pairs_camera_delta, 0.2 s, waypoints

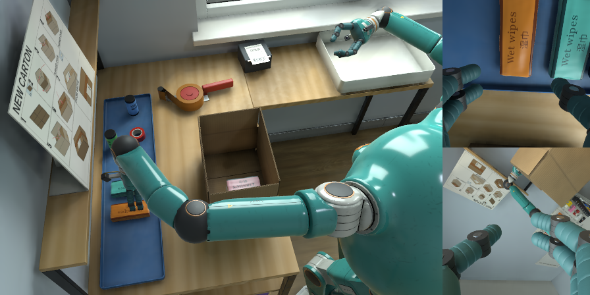R 394 -347 1289, -80 51 -30, 47 86 19, 30, tips 0 -24 145, 12 23 146, -12 24 147. L -262 144 1172, -6 60 80, -16 -79 59, 72, tips 0 45 146, 12 -44 146, -12 -43 147. Base. Camera 1144, -2 -58 -81

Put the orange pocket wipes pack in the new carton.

R: position x=+0 y=+0 z=+1 rotation rx=-0.7 ry=+0.2 rz=-0.3 thumb thumb_x=+0 thumb_y=+0 thumb_z=+0 index index_x=+0 index_y=+0 index_z=+0 middle middle_x=+0 middle_y=+0 middle_z=+0 | L: position x=-29 y=+44 z=+43 grip=+1 thumb thumb_x=+0 thumb_y=+1 thumb_z=-1 index index_x=+0 index_y=-1 index_z=+0 middle middle_x=+0 middle_y=+0 middle_z=+0 | base forward=+0 left=+0 turn_left=+0.0
